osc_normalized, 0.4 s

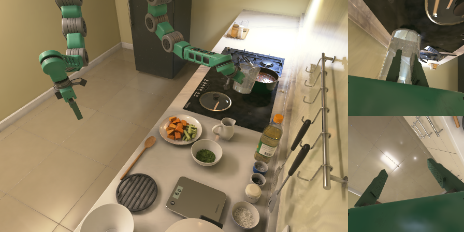R 519 -184 231, 3 10 -99, 87 49 7, 104. L 309 659 203, -39 58 -72, -82 -57 -1, 22. Base. Camera 1364 188 921, -74 7 -67, 9 100 1

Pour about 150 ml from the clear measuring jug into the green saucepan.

[0.000, 0.000, 0.000, 0.000, 0.000, 0.000, -1.00, -0.158, 0.487, 0.027, -0.051, -0.032, 0.327, 1.00, 0.000, 0.000, 0.000]
